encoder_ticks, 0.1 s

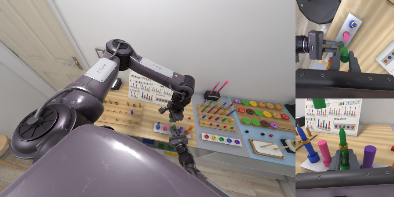R joints 28 30 -103 80 44 0 -133, 438 32 66, 71 67 -22, 68 -73 0, 18. L joints 92 24 -108 102 -72 -2 125, 428 68 200, -1 0 -100, 68 74 -1, 18. Torso joints 890. Base. Head 34 53. Camera 118 41 773, 50 34 -80, 55 -83 0
2367,2384,882,2953,2552,2051,538,18,3091,2324,814,3207,1227,2030,3465,18,890,0,0,2048,2431,2648

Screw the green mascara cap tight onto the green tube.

2370,2389,881,2964,2551,2046,535,0,3097,2254,800,3153,1243,2050,3591,15,886,0,0,2048,2430,2648
